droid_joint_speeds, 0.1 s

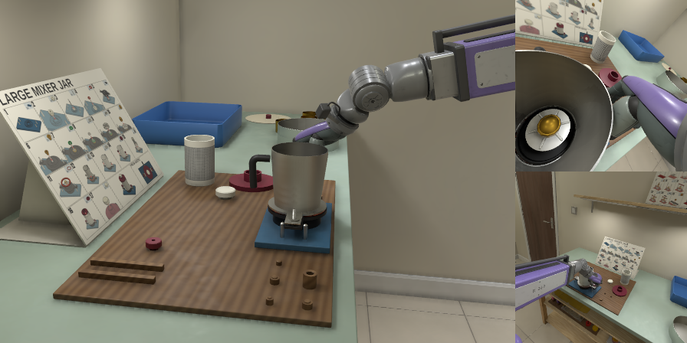R joints 2 76 24 -29 -48 69, 649 -73 80, 15 13 -98, 60 -80 -1, 21, tips 14 30 121, 24 66 123, 6 65 122, -8 28 67, -17 31 58. Torso joints 694. Base. Camera 707 933 406, 3 -95 -30, -100 -4 2

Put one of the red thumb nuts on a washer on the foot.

[0.33, -0.02, -0.057, 1.08, 0.70, -2.04, 0.77, 0.008, -0.013, 0.001, 0.000, 0.000, 0.000, 0.000, 0.000, 0.000, 0.000, 0.000, 0.000, 0.000, 0.000, 0.000, 0.000, 0.000, 0.000, 0.00]
